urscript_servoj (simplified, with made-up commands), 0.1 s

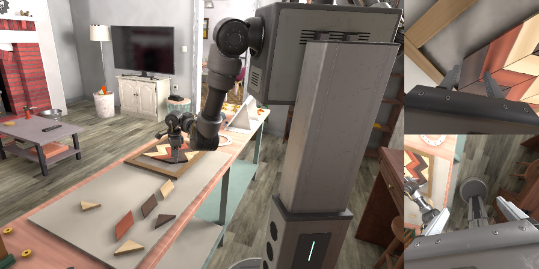R joints 128 6 -85 127 -71 35 -141, 316 -26 550, 0 0 -100, 0 -100 0, 110. L joints 7 8 10 86 61 -98 31, 395 442 46, 0 0 -100, 97 23 0, 56. Torso joints 902. Base. Camera -700 415 621, 92 -9 -38, -9 -100 4
right: servoj([2.2421, 0.1029, -1.4787, 2.2166, -1.2419, 0.6134, -2.4612])
right: rq_move(0)
left: servoj([0.1149, 0.1470, 0.1821, 1.4947, 1.0681, -1.7107, 0.5407])
left: rq_move(125)
set_torso([0.902])
set_base([0.000, 0.000, 0.0000])

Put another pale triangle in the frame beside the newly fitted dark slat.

left: servoj([0.1055, 0.1675, 0.1568, 1.5165, 1.0754, -1.7388, 0.5592])
set_base([0.000, 0.000, -0.0001])
